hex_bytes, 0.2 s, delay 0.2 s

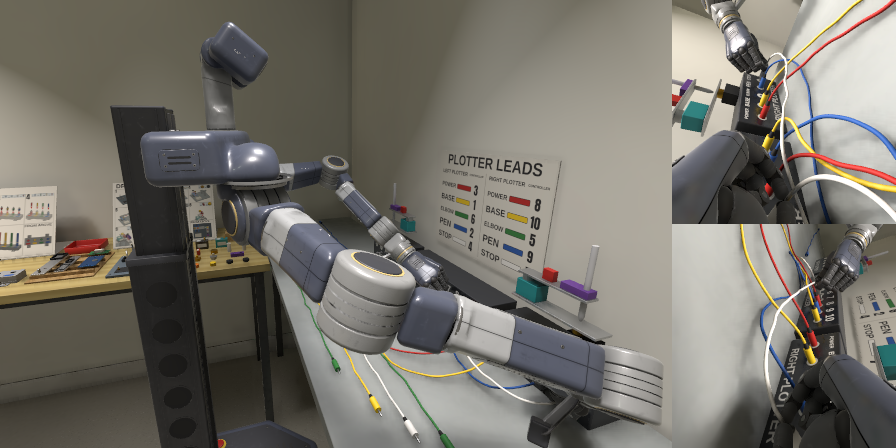R 371 445 470, 49 84 23, -30 -9 95, 0, tips 17 38 106, 19 53 107, 7 44 71, -10 40 63, -21 39 57. L 264 442 812, 54 84 0, -29 18 94, 0, tips 18 -36 107, 19 -53 108, 7 -43 71, -10 -40 63, -21 -39 57. Base. Camera 486, 0 27 96, 100 1 0

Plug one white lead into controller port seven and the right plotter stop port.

7C2809824800800800FFF8078177F38057ED7EE8018017DD8017FF7F07FA7FA7F37AD810838800800800FFF8008008008008008008017FF7DD8018007EB7FD7FE7EC7FA8007FC
